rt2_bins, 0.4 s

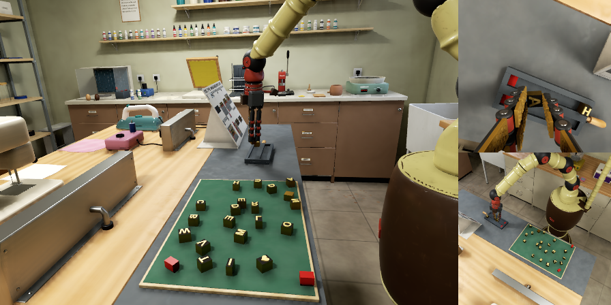R 665 -254 99, 6 -7 -100, 64 -77 9, 23. Base. Camera 246 771 400, 43 -84 -32, -89 -45 -4

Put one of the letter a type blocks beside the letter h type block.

0 135 85 125 120 120 243 221 128 128 128
